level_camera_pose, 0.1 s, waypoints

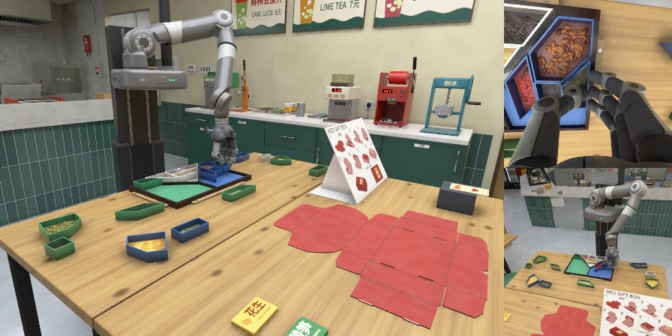R -122 386 1429, 4 100 7, 58 -8 81, 0, tips 0 -11 175, 30 9 178, 0 10 178, -30 9 178. Base. Camera 448, 1 28 96, 100 -2 0
R470596607504600507558492581000t500500500i500500500m500500500r500500500 B500500500

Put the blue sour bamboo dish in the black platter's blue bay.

R469598608504600507558492581001t500517492i500492497m500493497r500492497
